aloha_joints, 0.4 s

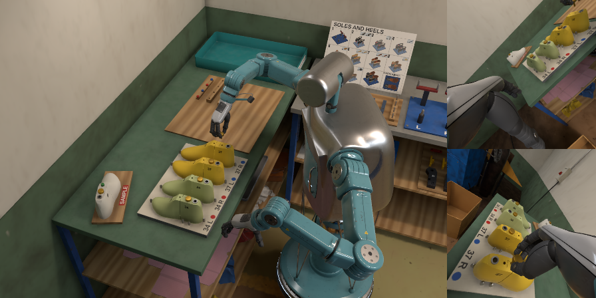R joints 83 63 -61 124 80 -70 18, 472 -200 979, 0 0 -100, 75 66 0, 15, tips 15 31 124, 24 61 126, 6 62 125. L joints 32 79 -3 122 89 -74 4, 449 350 996, 0 0 -100, -87 50 0, 96, tips 15 12 123, 21 -106 124, 4 -106 125. Torso joints 235. Base. Camera 570 1283 2246, -5 -74 -67, -100 10 -3
[0.566, 1.387, -0.052, 2.121, 1.550, -1.295, 0.069, 1.00, 0.015, 0.012, 0.123, 0.021, -0.106, 0.124, 0.004, -0.106, 0.125, 1.456, 1.100, -1.059, 2.170, 1.397, -1.228, 0.321, 0.16, 0.015, 0.031, 0.124, 0.024, 0.061, 0.126, 0.006, 0.062, 0.125, 0.235, 0.000, 0.000, 0.000]

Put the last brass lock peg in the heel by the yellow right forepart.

[0.564, 1.387, -0.050, 2.120, 1.552, -1.293, 0.069, 1.00, 0.015, 0.012, 0.123, 0.021, -0.106, 0.124, 0.004, -0.106, 0.125, 1.431, 1.089, -1.071, 2.182, 1.361, -1.207, 0.336, 0.01, 0.017, 0.043, 0.121, 0.023, 0.056, 0.124, 0.006, 0.058, 0.124, 0.235, 0.000, 0.000, 0.000]
